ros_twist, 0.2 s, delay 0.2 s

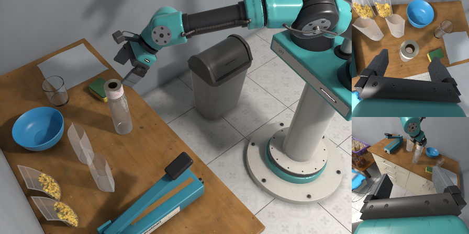R 470 -244 1184, 81 51 -29, 59 -73 34, 94. L 857 -82 1064, 72 -11 -69, -15 -99 0, 94. Camera 1028 661 1761, -25 -57 -78, -89 45 -4

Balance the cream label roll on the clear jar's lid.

right_twist: {linear: {x: 0.000, y: 0.000, z: 0.000}, angular: {x: 0.00, y: 0.00, z: 0.00}}
right_gripper: {position: 0.094}
left_twist: {linear: {x: -0.040, y: 0.008, z: 0.040}, angular: {x: 0.00, y: 0.00, z: 0.00}}
left_gripper: {position: 0.094}
